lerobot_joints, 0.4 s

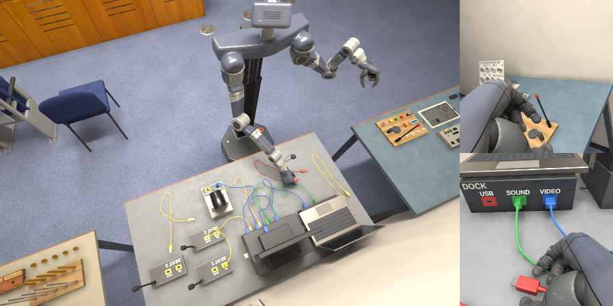R joints -2 33 -32 40 16 -19 55, 646 9 14, 18 59 -78, 96 -29 0, 17, tips 15 24 124, 15 69 125, 6 43 74, -10 40 66, -21 39 59. L joints 74 59 -26 121 36 -105 40, 412 469 477, 47 2 -88, -60 -72 -34, 17, tips 15 -24 124, 16 -69 125, 6 -44 74, -10 -40 66, -21 -39 59. Torso joints 710. Base. Camera 942 -575 1477, -39 16 -90, 38 93 0
{"right_j1.pos": -2.4, "right_j2.pos": 33.4, "right_j3.pos": -31.6, "right_j4.pos": 40.3, "right_j5.pos": 16.2, "right_j6.pos": -19.2, "right_j7.pos": 54.7, "right_grip.pos": 18, "right_thumb_x.pos": 15.5, "right_thumb_y.pos": 24.0, "right_thumb_z.pos": 124.2, "right_index_x.pos": 15.3, "right_index_y.pos": 69.4, "right_index_z.pos": 125.2, "right_middle_x.pos": 6.4, "right_middle_y.pos": 43.4, "right_middle_z.pos": 74.4, "right_ring_x.pos": -9.5, "right_ring_y.pos": 39.8, "right_ring_z.pos": 66.1, "right_little_x.pos": -21.0, "right_little_y.pos": 39.1, "right_little_z.pos": 59.4, "left_j1.pos": 74.4, "left_j2.pos": 58.6, "left_j3.pos": -25.9, "left_j4.pos": 121.0, "left_j5.pos": 36.4, "left_j6.pos": -105.4, "left_j7.pos": 40.2, "left_grip.pos": 18, "left_thumb_x.pos": 15.3, "left_thumb_y.pos": -24.4, "left_thumb_z.pos": 124.2, "left_index_x.pos": 15.6, "left_index_y.pos": -69.2, "left_index_z.pos": 125.3, "left_middle_x.pos": 6.0, "left_middle_y.pos": -43.6, "left_middle_z.pos": 74.0, "left_ring_x.pos": -9.8, "left_ring_y.pos": -40.1, "left_ring_z.pos": 66.4, "left_little_x.pos": -21.3, "left_little_y.pos": -38.7, "left_little_z.pos": 59.3, "t1.pos": 709.8, "forward.pos": 0.0, "left.pos": 0.0, "turn_left.pos": 0.0}

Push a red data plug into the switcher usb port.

{"right_j1.pos": -2.6, "right_j2.pos": 33.5, "right_j3.pos": -31.4, "right_j4.pos": 40.1, "right_j5.pos": 15.8, "right_j6.pos": -19.1, "right_j7.pos": 55.0, "right_grip.pos": 12, "right_thumb_x.pos": 15.5, "right_thumb_y.pos": 27.6, "right_thumb_z.pos": 124.2, "right_index_x.pos": 15.3, "right_index_y.pos": 65.9, "right_index_z.pos": 125.2, "right_middle_x.pos": 6.4, "right_middle_y.pos": 43.6, "right_middle_z.pos": 73.9, "right_ring_x.pos": -9.6, "right_ring_y.pos": 39.8, "right_ring_z.pos": 66.0, "right_little_x.pos": -20.8, "right_little_y.pos": 39.0, "right_little_z.pos": 59.5, "left_j1.pos": 74.4, "left_j2.pos": 58.6, "left_j3.pos": -25.9, "left_j4.pos": 121.0, "left_j5.pos": 36.4, "left_j6.pos": -105.4, "left_j7.pos": 40.2, "left_grip.pos": 18, "left_thumb_x.pos": 15.4, "left_thumb_y.pos": -24.2, "left_thumb_z.pos": 124.2, "left_index_x.pos": 15.4, "left_index_y.pos": -69.3, "left_index_z.pos": 125.3, "left_middle_x.pos": 5.9, "left_middle_y.pos": -43.5, "left_middle_z.pos": 73.9, "left_ring_x.pos": -9.8, "left_ring_y.pos": -40.1, "left_ring_z.pos": 66.6, "left_little_x.pos": -21.6, "left_little_y.pos": -39.4, "left_little_z.pos": 59.2, "t1.pos": 709.8, "forward.pos": 0.0, "left.pos": 0.0, "turn_left.pos": 0.0}
